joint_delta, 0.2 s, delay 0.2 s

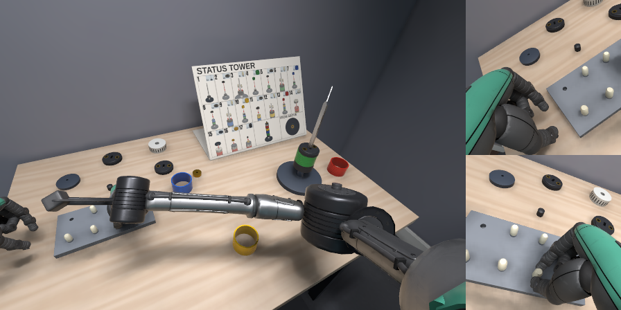R joints 64 17 -75 97 22 -74 86, 523 92 791, 2 30 -95, 100 -7 0, 1, tips 15 34 125, 16 57 126, 7 44 71, -10 40 64, -21 40 57. L joints 62 77 -67 115 65 -41 44, 513 251 826, -2 -29 -96, -100 8 0, 13, tips 15 -27 125, 16 -67 126, 6 -43 74, -10 -40 66, -22 -39 60. Torso joints 202. Base. Head -21 31. Camera 162 -32 1259, 70 -30 -65, -35 -94 6

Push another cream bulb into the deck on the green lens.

R502500502504502495499499t501509498i502491498m500500496r500500496l500500497 Lt500500500i500500500m500500501r500500500l500500500 E501500
